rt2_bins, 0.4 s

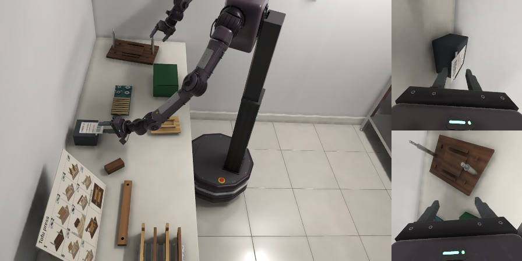R 580 -151 1006, 52 11 -85, -62 -64 -46, 88. L 547 592 890, 94 12 -33, 32 13 94, 44. Base. Camera -191 1619 2180, 17 -68 -72, -93 -34 10

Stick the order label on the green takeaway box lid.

0 128 128 128 128 128 128 52 134 128 126 128 128 128 153 128 128 128
